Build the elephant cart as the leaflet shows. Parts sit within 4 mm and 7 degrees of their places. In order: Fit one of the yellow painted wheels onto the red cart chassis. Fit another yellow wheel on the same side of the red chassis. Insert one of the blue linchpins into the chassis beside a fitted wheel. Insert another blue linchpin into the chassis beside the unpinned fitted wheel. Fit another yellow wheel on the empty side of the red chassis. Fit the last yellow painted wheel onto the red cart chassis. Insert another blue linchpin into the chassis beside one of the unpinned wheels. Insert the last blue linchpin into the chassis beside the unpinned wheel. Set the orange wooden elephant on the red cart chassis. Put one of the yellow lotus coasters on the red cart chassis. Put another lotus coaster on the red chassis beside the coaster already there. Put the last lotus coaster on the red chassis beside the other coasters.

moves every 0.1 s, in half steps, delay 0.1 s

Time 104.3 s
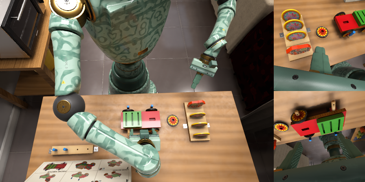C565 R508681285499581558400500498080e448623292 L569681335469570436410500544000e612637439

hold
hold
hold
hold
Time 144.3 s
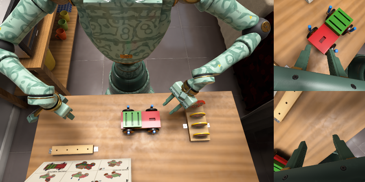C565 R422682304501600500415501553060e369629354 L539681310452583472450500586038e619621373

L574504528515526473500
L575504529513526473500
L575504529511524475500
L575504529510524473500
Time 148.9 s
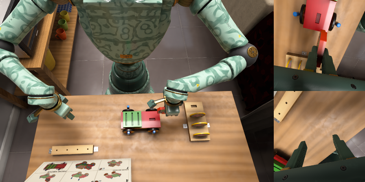C565 R422683304501600500415501553060e369629354 L529682307501600501496499600011e594625340

L449532483
L480538494
L497530500
L501518501
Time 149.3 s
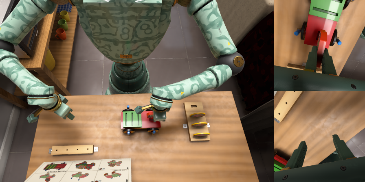C565 R422682304501600500415501553060e369629354 L522689305501600501496499600011e587630337

hold
hold
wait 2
L499500499
L496504499
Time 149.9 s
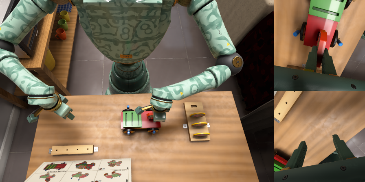C565 R422682304501600500415501553060e369629354 L522690305501600501496499600011e587631337

L493508499499502501500
L490508499497502503500
L492506497497502503500
L496506499
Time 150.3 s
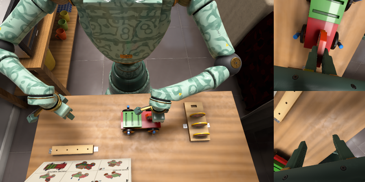C565 R422683304501600500415501553060e369629354 L520691304500600500497500600011e586632337

L499506501
L499506501
L500508500
L501508501
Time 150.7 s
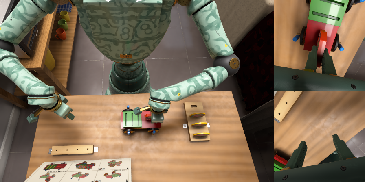C565 R422682304501600500415501553060e369629354 L520693304499600500498500600011e585633338

L500508503
L499510501
L499508501
L499508501
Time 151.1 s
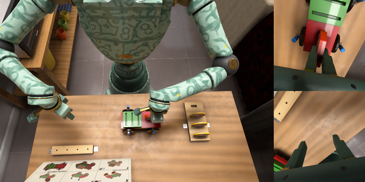C565 R422682304501600500415501553060e369629354 L520695304499600500498500600011e585634338

L500508500
hold
L500498500
hold
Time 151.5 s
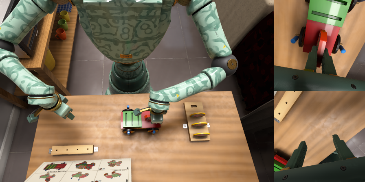C565 R422682304501600500415501553060e369629354 L520696304499600500498500600011e585635338

hold
hold
hold
hold
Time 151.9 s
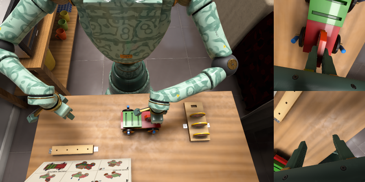C565 R422682304501600500415501553060e369629354 L520696304499600500498500600011e585635339

L499500501500500500517
hold
hold
hold
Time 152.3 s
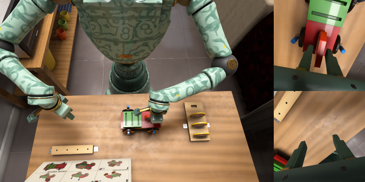C565 R422682304501600500415501553060e369629354 L520696304499600500498500600028e584635338

L501496501
L501480501
L503462500
L510456501
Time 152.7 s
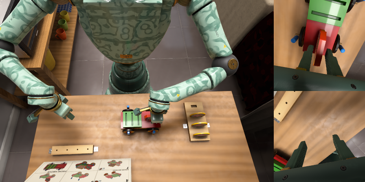C565 R422683304501600500415501553060e369629354 L520693304499600499498501600028e585632338

L525458503
L552472507
L581484510
L596494511500498500500
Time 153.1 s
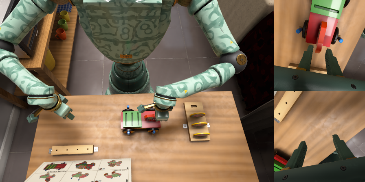C565 R422683304502600500415501553060e369629354 L528686305499600499498501600028e595627342

L600500512
L598502512
L595502512501500499500
L596504511
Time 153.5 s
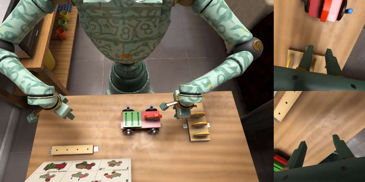C565 R422682304502600500415501553060e369629354 L550686307499600499497501600028e609623354

L598508512501498499500
L595514512
L591522511
L568532508
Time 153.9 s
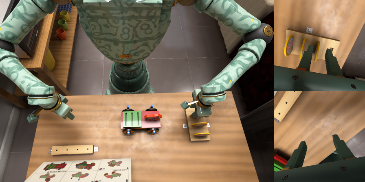C565 R422682304502600500415501553060e369629354 L571688309499600500496500600028e617619366

L542536506
L517530503
L504520501
L500510500
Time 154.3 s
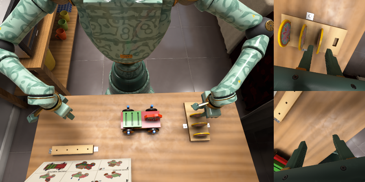C565 R422682304501600500415501553060e369629354 L579695309499600500496500600028e618619368

hold
hold
hold
L500518503
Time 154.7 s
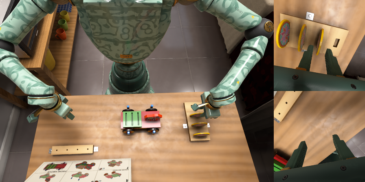C565 R422682304501600500415501553060e369629354 L579696309500600500496500600028e617620368

L500538503
L499544501
L501538501
L499520501
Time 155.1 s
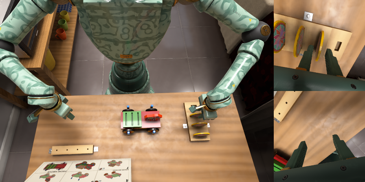C565 R422683304501600500415501553060e369629354 L579704309500600500496500600028e616623368

hold
hold
L501498501500500500472
hold
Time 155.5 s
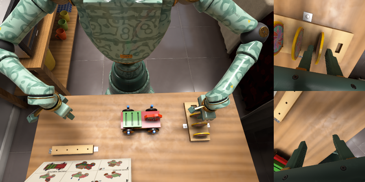C565 R422682304501600500415501553060e369629354 L579706310500600500496500600013e616624368

hold
hold
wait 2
L500480500
L499460501500498500500
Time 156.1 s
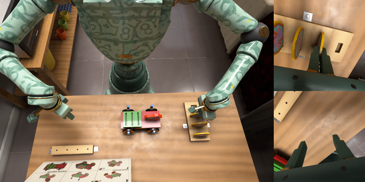C565 R422683304501600500415501553060e369629354 L579705310500600500496500600004e616623368

L492446500500490500500
L480438497500478500500
L458436494500470500500
L436440493500466500500
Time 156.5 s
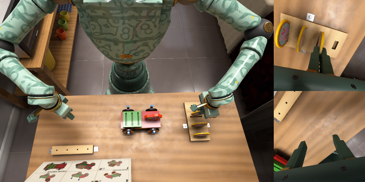C565 R422682304501600500415501553060e369629354 L576693309500600499484501599004e617619367

L424448492501464499500
L418456492501464501500
L412464492501462501500
L411468493500462500500
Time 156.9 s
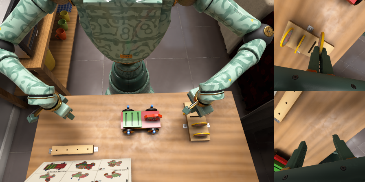C565 R422683304501600500415501553060e369629354 L559682308499600500458500591004e611620356

L409470492500462500500
L411472490500462500500
L411472490500462500500
L409470492499462501500
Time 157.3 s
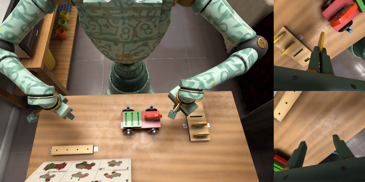C565 R422682304501600500415501553060e369629354 L541676307500600500437500578004e603620346

L409470492499462501500
L412472492501464501500
L409472492501464501500
L408472490499462501500
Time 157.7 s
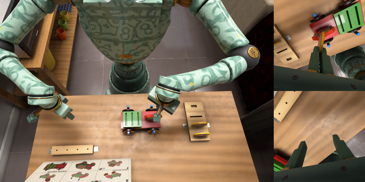C565 R422682304501600500415501553060e369629354 L519669305500600501416499554004e585615330

L408478490499462501500
L408488493500462500500e419488465
L411508493500464500500
L419532493499464501500
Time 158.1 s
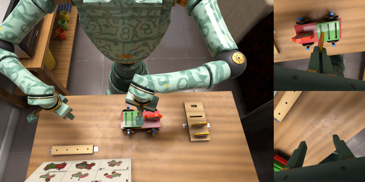C565 R422682304501600500415501553060e369629354 L499666304500600501404500528004e567612322

L441556495499464501500
L465572499499466501500
L483568500499474501500
L496552501499484501500
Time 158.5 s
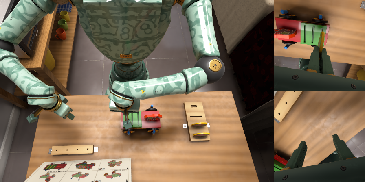C565 R422683304501600500415501553060e369629354 L487678303500600501400500502004e557619322

L500532500
L501518501
L501508501
hold
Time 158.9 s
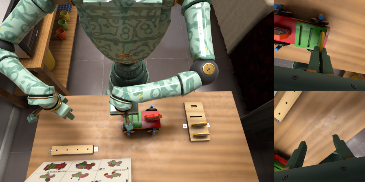C565 R422682304501600500415501553060e369629354 L486685303499600500400499497004e557622323

hold
hold
L500502500
L500506503
L500508503
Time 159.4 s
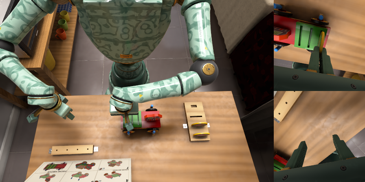C565 R422683304501600500415501553060e369629354 L487685303499600500400499497004e557622323

L500508503
L499508501
L500506500
L500506500
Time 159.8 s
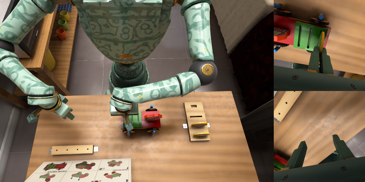C565 R422683304501600500415501553060e369629354 L486687303499600500400499497004e557623324

L501508501
L501510501
L500510500
L499510501
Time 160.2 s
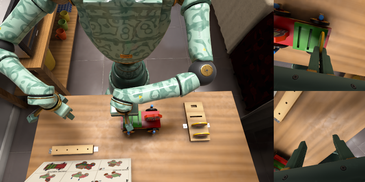C565 R422683304501600500415501553060e369629354 L487690303499600500400499497004e556625324

L499510501
L501508501
L501506501
L500504500
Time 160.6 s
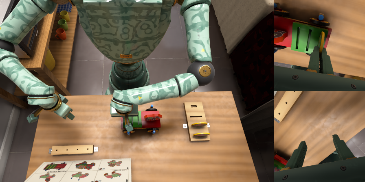C565 R422683304501600500415501553060e369629354 L486692303499600500400499497004e556626324

hold
L500500500
hold
hold
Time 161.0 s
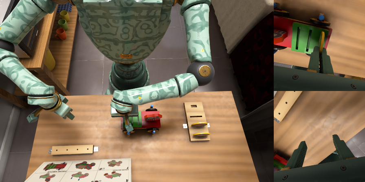C565 R422683304501600500415501553060e369629354 L487692303499600500400499497004e556626325

hold
hold
hold
L500500500500500500513
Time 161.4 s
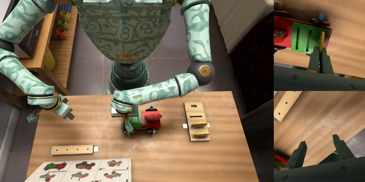C565 R422683304501600500415501553060e369629354 L487692303499600500400499497004e556626325

hold
hold
hold
L499494501
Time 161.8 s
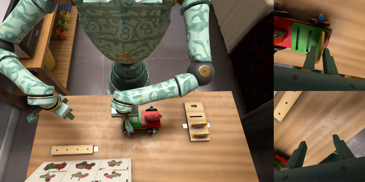C565 R422683304501600500415501553060e369629354 L487692303499600500400499497017e556626325

L499476501
L506458500500502500500
L520456497500510500500
L537464494500520500500
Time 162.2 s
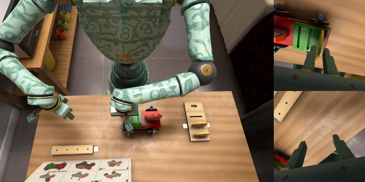C565 R422683304502600500415501553060e369629354 L487686303499600500400499499017e558622323

L559478491500528500500
L574490488500534500511
L581496487501536499500
L581500487501536499500
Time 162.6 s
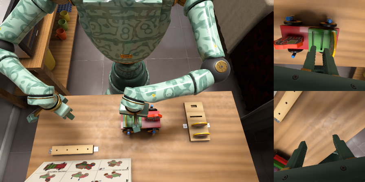C565 R422683304502600500415501553060e369629354 L501682300499600500402499522028e572620326

L578502487500536500500
L579504488500536500500
L579504488501536499500
L579504488500536500500
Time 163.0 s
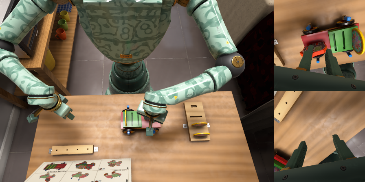C565 R422683304502600500415501553060e369629354 L518683297499600500412499547028e584620331

L579504488500536500500
L578504487500536500500
L581504487500536500500
L578504487500534500500
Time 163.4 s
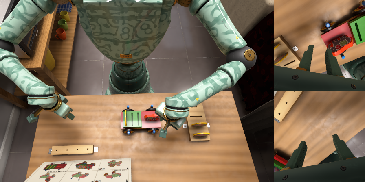C565 R422682304502600500415501553060e369629354 L536684293499600500428499570028e595621339

L578504487500534497500
L578504487500536497500
L579504488500536500500
L579506488500536500500
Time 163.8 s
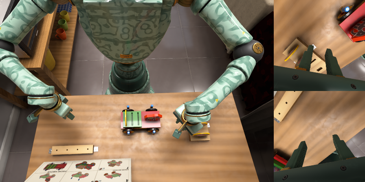C565 R422683304502600500415501553060e369629354 L553685290500600500449500586028e602620345

L579508488500536500500
L576512488500536500500
L575518487500536500500
L569526490499536499500
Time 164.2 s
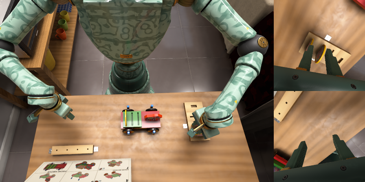C565 R422682304502600500415501553060e369629354 L570687287500600501475499597028e606621350

L548532491499530499500
L533534496500522500500
L514526497500514500500
L503518500
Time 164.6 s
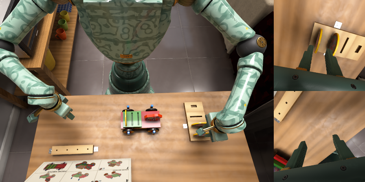C565 R422683304501600500415501553060e369629354 L580694285500600501495499600028e606623351

L499510501
L499502501
hold
hold
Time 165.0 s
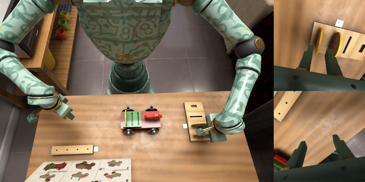C565 R422682304501600500415501553060e369629354 L580696285500600501496499600028e606624351

L500518500
L499536499500502500500
L500540500
L500534500
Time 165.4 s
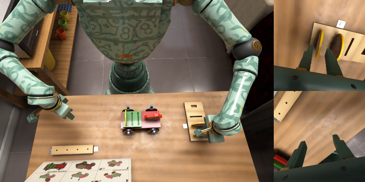C565 R422683304501600500415501553060e369629354 L580701284500600501497499600028e604626351

L499520501
L500506500
L500500500
L500498500497500500472
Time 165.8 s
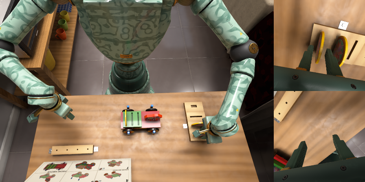C565 R422682304501600500415501553060e369629354 L580705284500600501497499600028e603628350

hold
L500500503500500500500
L500500503
hold
hold
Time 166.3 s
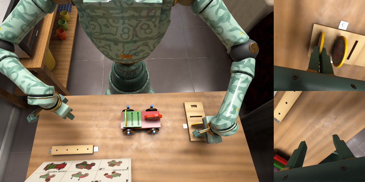C565 R422683304501600500415501553060e369629354 L580705284500600500497500600004e603628351

L500480500
L499460501500498500500
L493446501500490500500
L482442504500478500500
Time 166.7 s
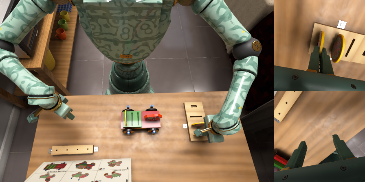C565 R422682304501600500415501553060e369629354 L579698285500600500494500600004e605625351

L462442507500470500500
L443446512501464501500
L432454514501464501500
L424460514500464500500
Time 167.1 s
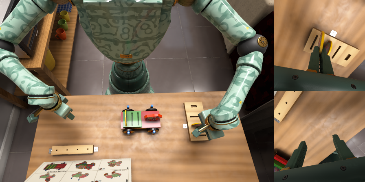C565 R422683304501600500415501553060e369629354 L568686287500600500468500595004e606621349

L421468514501462499500
L419474516501462501500
L418478517501462501500
L419478516500462500500
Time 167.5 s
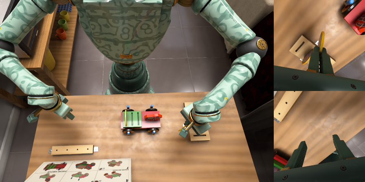C565 R422683304501600500415501553060e369629354 L550680291500600500443500582004e601619343

L419478516500464500500
L417478516500464500500
L417476516500462500500
L418478517501462501500
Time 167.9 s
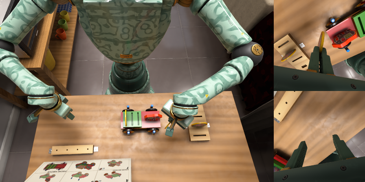C565 R422683304501600500415501553060e369629354 L532675295500600500422500563004e593616335

L419480516500462503500
L417478516499462501500
L417480516500462500500
L417488519500462500500
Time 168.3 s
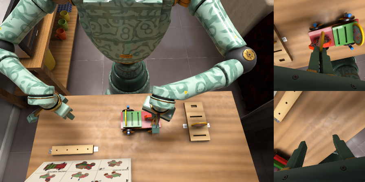C565 R422682304501600500415501553060e369629354 L514671299500600500407500538004e581612328

L418500517499462501500
L422512516499462501500
L435534514500464500500
L452552509501468501500e458538497
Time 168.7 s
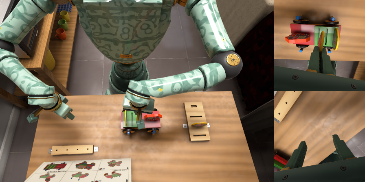C565 R422683304501600500415501553060e369629354 L498674303500600500401500510004e568612323

L475554506500474503500
L492544503499484501500
L500530503499492501500
L500518500
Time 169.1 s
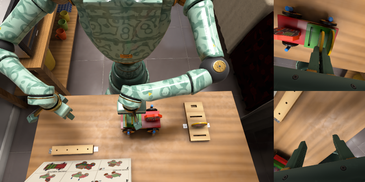C565 R422682304501600500415501553060e369628354 L494684303499600500400499496004e564620324

hold
hold
hold
L501502501
L501506501500502497500
